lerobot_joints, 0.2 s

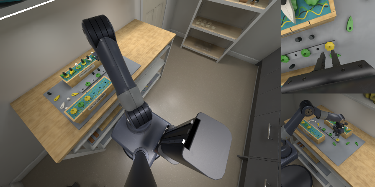R joints 24 51 62 0 67 -23, 574 -224 91, -1 1 -100, -1 -100 -1, 22. Torso joints 528. Base. Camera -21 99 674, 27 -39 -88, -82 -57 0
{"j1.pos": 23.7, "j2.pos": 51.1, "j3.pos": 62.0, "j4.pos": 0.4, "j5.pos": 67.3, "j6.pos": -23.1, "grip.pos": 20, "t1.pos": 527.7, "forward.pos": 0.0, "left.pos": 0.0, "turn_left.pos": 0.0}

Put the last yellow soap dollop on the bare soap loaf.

{"j1.pos": 24.3, "j2.pos": 53.3, "j3.pos": 60.6, "j4.pos": 0.2, "j5.pos": 66.2, "j6.pos": -23.7, "grip.pos": 20, "t1.pos": 527.8, "forward.pos": -0.1, "left.pos": 0.0, "turn_left.pos": 0.0}
